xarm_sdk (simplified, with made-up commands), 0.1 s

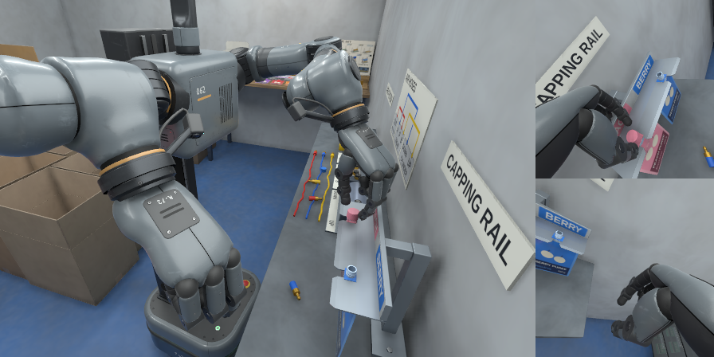R 434 -494 1091, -1 -1 -100, 95 -31 -1, 13, tips 17 26 123, 25 67 125, 6 44 75, -13 40 67. L 556 -214 1074, -1 1 -100, -88 48 1, 14, tips 17 -25 124, 25 -68 125, 6 -43 74, -13 -40 66. Base. Camera 564 -643 1358, -33 79 -51, 91 41 3
right.set_servo_cartesian([434.3, -494.1, 1091.2, -179.6, 0.5, 72.0])
right.set_gripper_position(113)
right.move_thumb(16.8, 25.9, 123.5)
right.move_index(25.3, 66.5, 125.0)
right.move_middle(5.6, 43.9, 74.8)
right.move_ring(-13.1, 40.2, 66.7)
left.set_servo_cartesian([555.9, -214.0, 1074.4, 179.5, 0.2, -118.9])
left.set_gripper_position(126)
left.move_thumb(17.0, -25.1, 123.5)
left.move_index(25.5, -68.4, 125.1)
left.move_middle(5.6, -43.3, 74.5)
left.move_ring(-13.1, -40.4, 66.4)
base.move(0.0, 0.0, 0.0)

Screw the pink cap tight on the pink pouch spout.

right.set_servo_cartesian([434.3, -494.2, 1091.1, -179.7, 0.5, 72.0])
right.set_gripper_position(115)
right.move_thumb(17.1, 25.7, 123.4)
right.move_index(25.6, 67.2, 125.1)
right.move_middle(5.6, 44.1, 74.3)
right.move_ring(-13.2, 40.3, 66.2)
left.set_servo_cartesian([555.4, -213.4, 1075.2, 179.8, 0.6, -92.9])
left.move_thumb(17.1, -25.1, 123.5)
left.move_index(25.0, -68.3, 124.4)
left.move_middle(5.6, -43.4, 74.6)
left.move_ring(-13.3, -40.7, 66.2)
